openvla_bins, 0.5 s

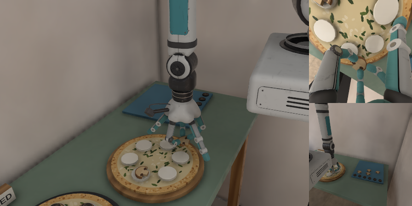R 87 116 850, 5 88 47, 67 -38 64, 30, tips 0 -23 133, 106 -34 135, 14 19 133, -14 18 133, -111 -36 131. Base. Camera 574, -5 -88 -47

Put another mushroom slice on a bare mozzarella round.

124 159 116 128 128 128 45 128 128 128 128 128 128 128 128 128 128 128 128 128 128 128 128 128 128
